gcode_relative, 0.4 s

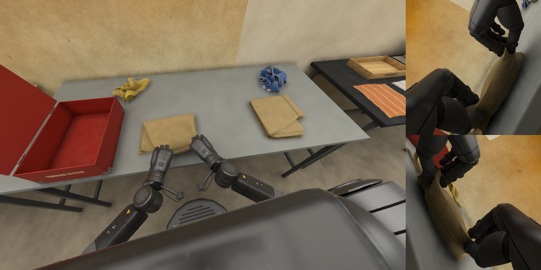R 395 -67 43, 74 1 -68, 56 56 61, 0, tips 18 41 123, 23 55 127, 3 48 126, -13 47 121, -28 49 109. L 383 64 42, 73 0 -68, -58 51 -63, 1, tips 16 -35 124, 22 -53 127, 4 -50 126, -13 -48 122, -27 -49 109. Base. Head -14 54. Camera 71 -18 595, 54 -14 -83, -25 -97 1

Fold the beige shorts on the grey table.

T1 G91 G1 X-5.2 Y0.0 Z-4.5 A0.0 B-1.6 C0.0 S0.0
T2 G91 G1 X-5.5 Y0.2 Z-4.0 A0.4 B-2.0 C0.0 S0.0
